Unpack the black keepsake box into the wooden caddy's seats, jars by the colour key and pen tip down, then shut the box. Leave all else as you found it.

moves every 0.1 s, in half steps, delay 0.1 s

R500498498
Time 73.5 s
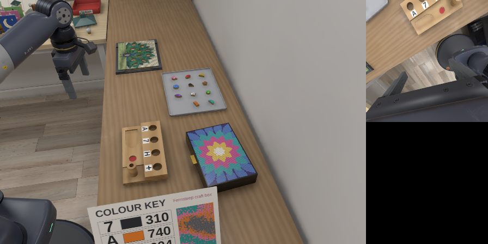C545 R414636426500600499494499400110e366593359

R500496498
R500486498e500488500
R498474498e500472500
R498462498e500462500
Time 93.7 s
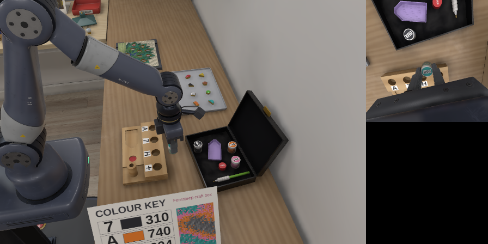C545 R480673394500600500529500404027e419555379

R445518509
R473520504
R489516500
hold
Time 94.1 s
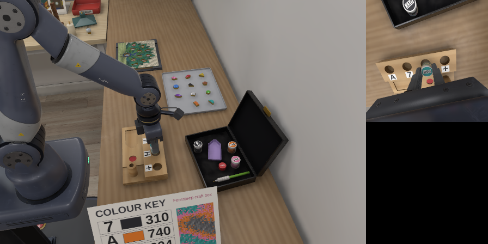C545 R470677396500600500528500404027e417554380

R500502500
hold
hold
hold
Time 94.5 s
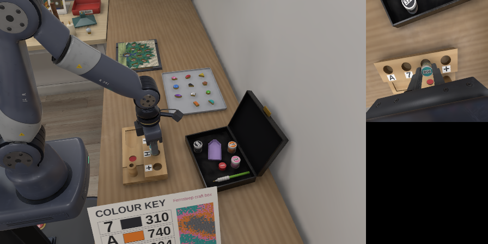C545 R470677396500600500529500404027e417554380

R503500503
R506500507
R504502506
R501502503
R500506500
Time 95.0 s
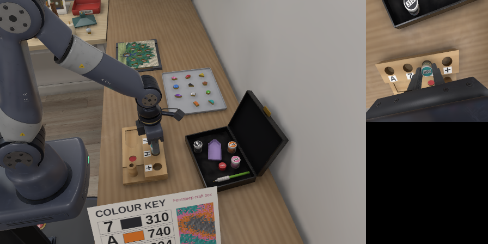C545 R471678397500600500529500404027e419555381

R499510497
R499516497
R499520497
R500518500
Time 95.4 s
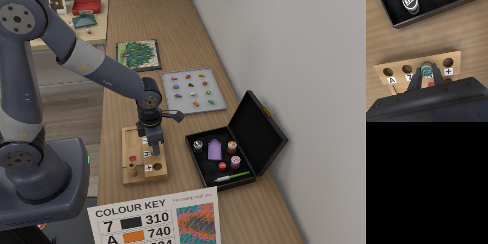C545 R471681397500600500529500404027e421556382

R500512500
hold
hold
R499500497500500500514
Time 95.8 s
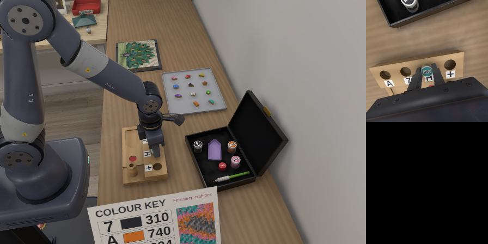C545 R471683397500600500529500404027e423556382

R499500497500500500508
hold
R500500500
hold
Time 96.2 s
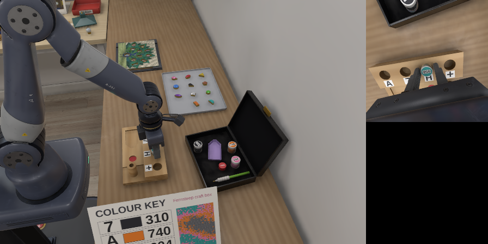C545 R471683397500600500529500404035e423556382

hold
hold
R498484499
R501472498
R510468497
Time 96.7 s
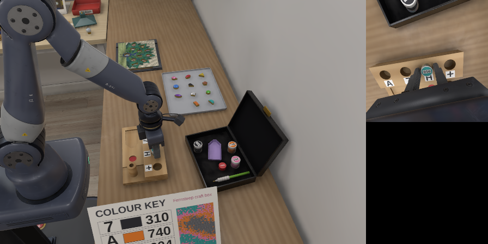C545 R471681397500600500529500404035e420555381

R525474497
R552484494
R579492490
R595496487
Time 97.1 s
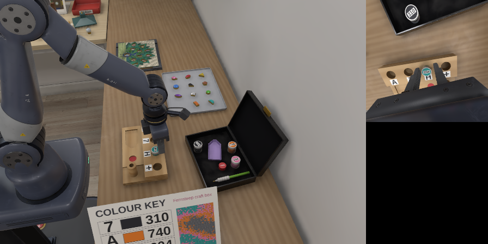C545 R479676396500600500529500404035e425557381

R597496488
R597498486
R599498487
R599496487
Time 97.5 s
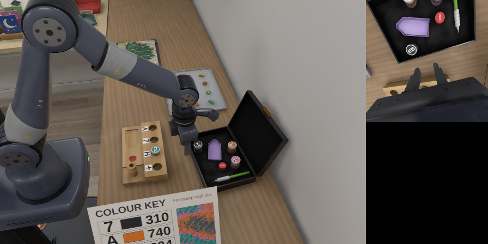C545 R501676393499600500528500404035e438565381

R598496484
R598496484501498498500
R594496485
R585496485
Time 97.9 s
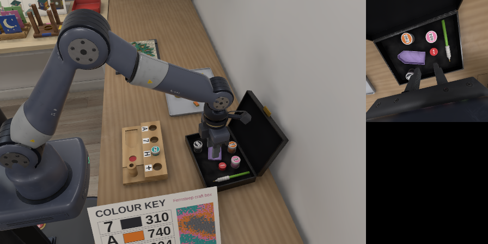C545 R522675390500600501529501404035e452576380

R569500488
R544508491
R521514495
R507512498
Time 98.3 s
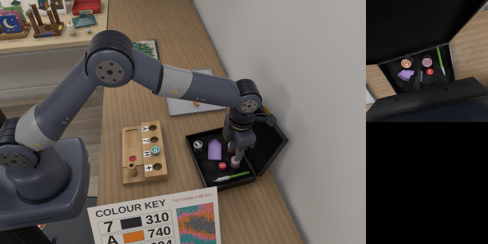C545 R535676388500600501529501404035e459584379

hold
hold
hold
hold
